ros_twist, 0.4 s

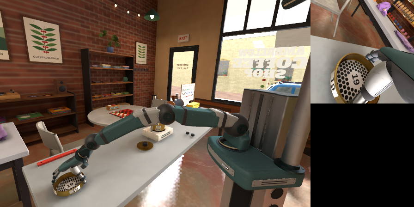R 846 -21 22, 3 0 -100, 100 -5 3, 96, tips 17 -24 117, 21 113 120, 4 111 123. Base. Camera 527 577 550, -12 -97 -22, -99 12 4

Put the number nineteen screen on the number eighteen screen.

twist: {linear: {x: -0.016, y: -0.012, z: 0.210}, angular: {x: 0.01, y: 0.06, z: -0.01}}
gripper: {position: 0.096}
thumb: {thumb_x: -0.004, thumb_y: 0.004, thumb_z: 0.001}
index: {index_x: 0.000, index_y: -0.007, index_z: 0.001}
middle: {middle_x: 0.000, middle_y: -0.002, middle_z: 0.000}
cmd_vel: {linear: {x: 0.000, y: 0.000}, angular: {z: 0.000}}
